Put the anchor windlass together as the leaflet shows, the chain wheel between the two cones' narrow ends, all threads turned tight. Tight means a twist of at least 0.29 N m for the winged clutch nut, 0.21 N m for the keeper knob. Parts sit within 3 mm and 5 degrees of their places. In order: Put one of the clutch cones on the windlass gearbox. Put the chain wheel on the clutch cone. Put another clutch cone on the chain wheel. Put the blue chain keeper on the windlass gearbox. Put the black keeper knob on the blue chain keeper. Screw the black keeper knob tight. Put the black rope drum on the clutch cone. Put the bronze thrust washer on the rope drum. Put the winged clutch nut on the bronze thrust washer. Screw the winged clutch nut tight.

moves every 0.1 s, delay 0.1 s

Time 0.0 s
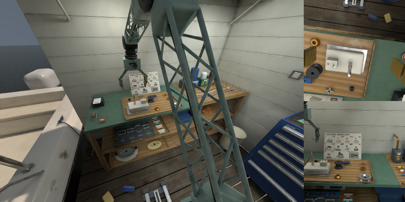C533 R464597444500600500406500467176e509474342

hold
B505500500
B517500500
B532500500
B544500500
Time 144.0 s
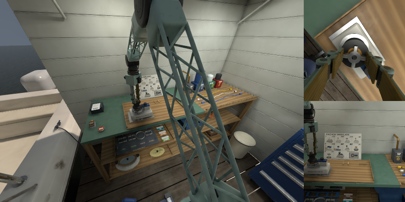C533 R465625446500600500547500588057e505482352

R500500500500529500500
R500500500500517500510
R500500500500508500500
hold
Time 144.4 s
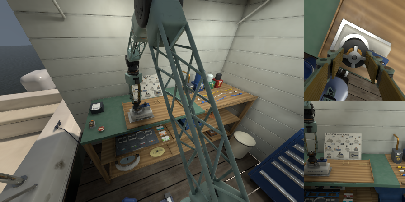C533 R465625446500600500580500559057e505482352

hold
R500500500500497500500
R500500500500484500500
R500500500500469500500
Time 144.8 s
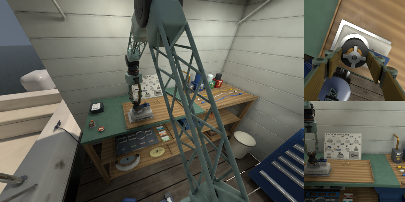C533 R465625446500600500581500559067e505482352

R500500500500461500500
R500500500500460500500
R500500500500460500500
R500500500500460500500
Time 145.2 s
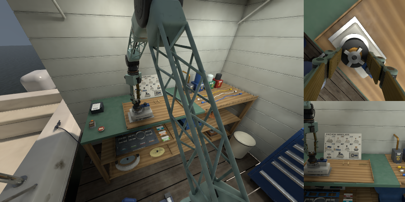C533 R465625446500600500539500592067e505482352

R500500500500461500500
R500500500500461500500
R500500500500460500500
R500500500500460500500
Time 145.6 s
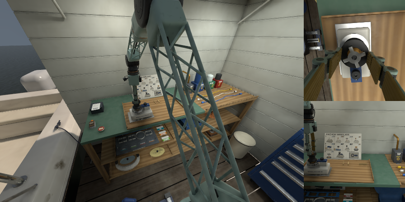C533 R464625446500600500479500598067e505482352

R500500500500460500500
R500500500500460500500
R500500500500461500500
R500500500500461500500
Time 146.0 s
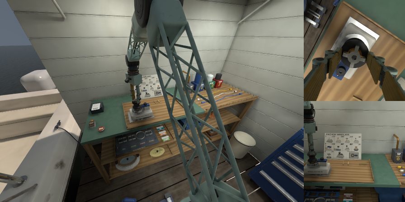C533 R464626446500600500426500568067e505482351

R500500500500460499500
R500500500500460499500
R500500500500460500500
R500500500500460500500
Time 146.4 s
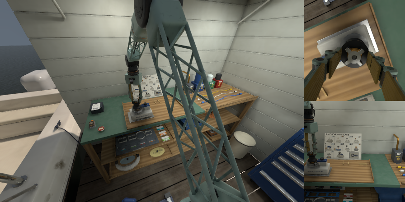C533 R464625446500600500401500513067e505482352

R500500500500460500500
R500500500500461500500
R501500501500461500500
R500500500500460500500
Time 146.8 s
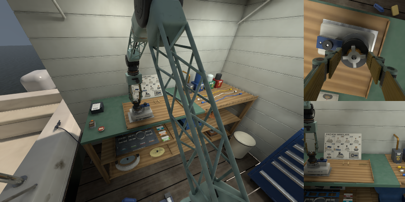C533 R465626446500600500411500454067e505482351

R499500500500460500500
R500500500500460500500
R500500500500462500500
R500500500500472500500
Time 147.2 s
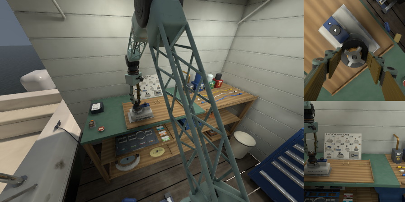C533 R464625446500600500455500411067e505482352

R500500500500484500500
R500500500500493500500
hold
R500500500500500500500
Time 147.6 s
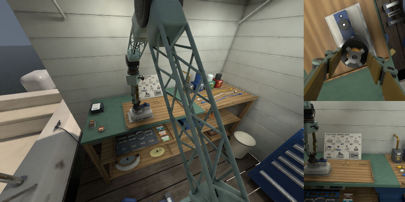C533 R464626446500600500483500401067e505482352

R500500500500500500464
hold
hold
hold
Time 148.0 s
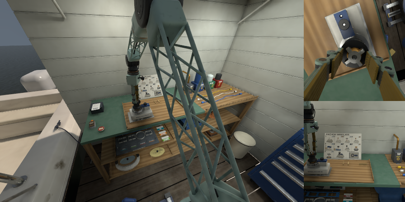C533 R464625446500600500483500401053e505482352

hold
hold
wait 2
R500500500500517500500
R500500500500534500500
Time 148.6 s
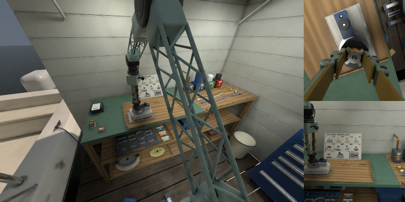C533 R465625446500600500483500401045e505482352

R500500500500540500500
R500500500500539500500
R500500500500539500500
R500500500500540500500
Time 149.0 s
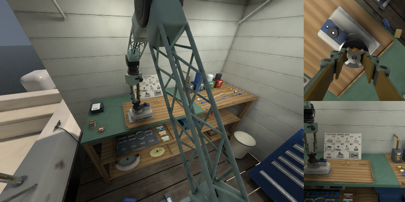C533 R465626446500600500434500425045e505482352

R500500500500540500500
R500500500500540500500
R500500500500540500500
R500500500500539500500
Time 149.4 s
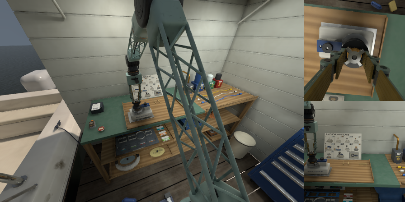C533 R465626446500600500403500477045e505482352

R500500500500539500500
R500500500500540500500
R500500500500540500500
R500500500500539500500
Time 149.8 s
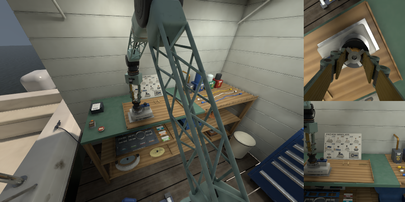C533 R465626446500600500407500537045e505482352

R500500500500539500500
R500500500500540500500
R500500500500540500500
R500500500500539500500
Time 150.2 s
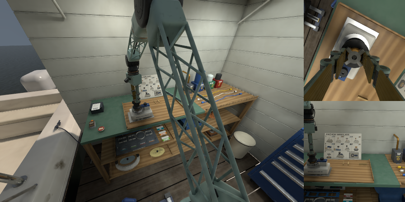C533 R465626446500600500445500584045e505482352

R500500500500539500500
R500500500500536500500
R500500500500531500500
R500500500500523500500
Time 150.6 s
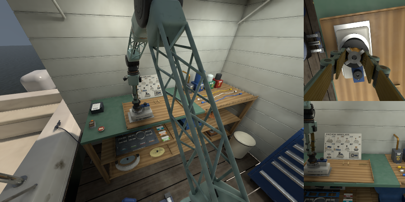C533 R465626446500600500500500600045e505482352

R500500500500517500500
R500500500500512500500
R500500500500508500500
hold
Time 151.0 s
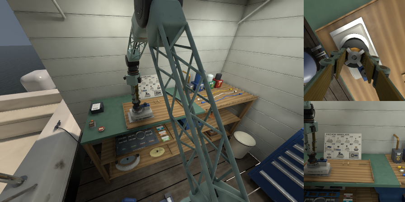C533 R465626446500600500526500596045e505482352

R500500500500503500500
R500500500500503500500
hold
R500500500500503500500
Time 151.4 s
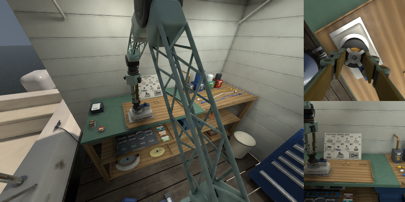C533 R465626446500600500529500596045e505482352

hold
R500500500500503500500
R500500500500504500500
R500500500500500500500
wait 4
R500500500500500500523
hold
hold
hold
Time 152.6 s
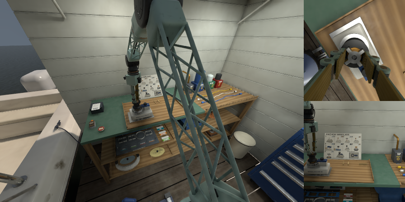C533 R465626446500600500530500596050e505482352

hold
hold
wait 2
R500489500500500500540
R501476499500500500540
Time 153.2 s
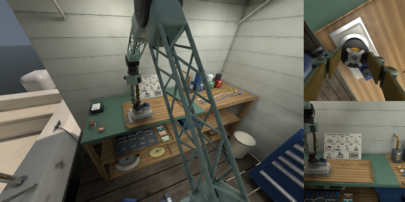C533 R465626446500600500530500596068e505482352

R503464493500500500540
R506460486500500500540
R511464473500500500540
R516472463499500500540
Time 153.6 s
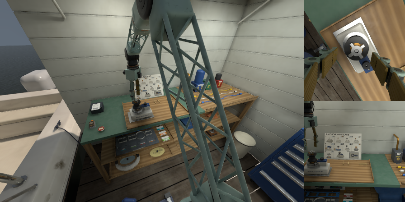C533 R466612443500600501530499596095e508476344

R517478459499500500540
R517481461499500499540
R514486468498500499538
R509491479
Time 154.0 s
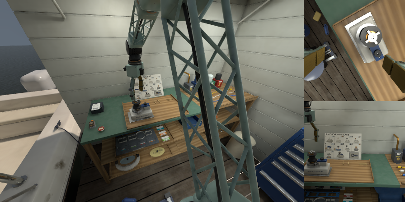C533 R473601426500600502530498596153e515464328

R504497490
hold
hold
hold
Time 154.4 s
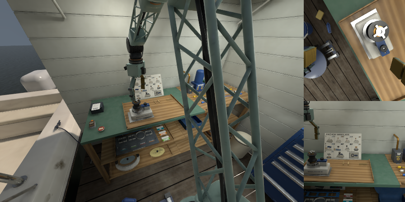C533 R475599420500600501530499596176e517461323

hold
hold
hold
hold
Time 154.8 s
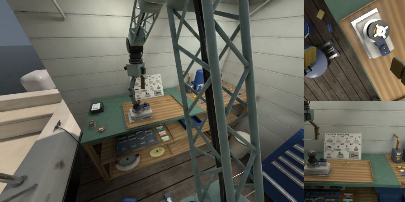C533 R475599420500600500530500596176e517461323

hold
hold
hold
hold
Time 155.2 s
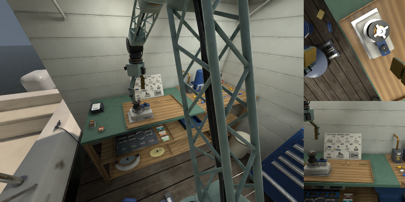C533 R475599420500600500530500596176e517461323

hold
hold
hold
hold
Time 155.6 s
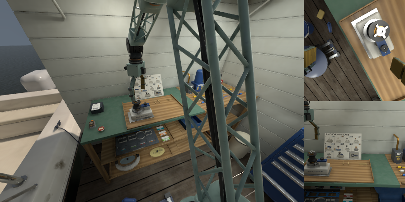C533 R475599420500600500530500596176e517461323

done
